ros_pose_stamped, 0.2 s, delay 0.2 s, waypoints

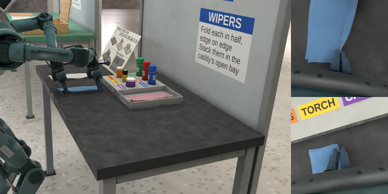R 545 -127 876, 27 -5 -96, -18 -98 0, 8. L 362 -90 876, 28 -5 -96, -19 -98 -1, 4. Base. Camera -247 -1751 1500, 53 77 -35, 84 -55 5
right_pose: {position: {x: 0.5450, y: -0.1273, z: 0.8760}, orientation: {x: 0.986, y: -0.092, z: 0.138, w: 0.013}}
right_gripper: {position: 0.0080}
left_pose: {position: {x: 0.3620, y: -0.0898, z: 0.8764}, orientation: {x: 0.985, y: -0.095, z: 0.144, w: 0.011}}
left_gripper: {position: 0.0039}
base: {forward: 0.0000, left: 0.0000, turn_left: 0.000}

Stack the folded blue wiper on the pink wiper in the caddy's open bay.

right_pose: {position: {x: 0.5463, y: -0.1240, z: 0.8750}, orientation: {x: 0.986, y: -0.092, z: 0.138, w: 0.011}}
right_gripper: {position: 0.0069}
left_pose: {position: {x: 0.3625, y: -0.0873, z: 0.8752}, orientation: {x: 0.985, y: -0.094, z: 0.143, w: 0.010}}
left_gripper: {position: 0.0066}
base: {forward: -0.0002, left: 0.0004, turn_left: 0.000}
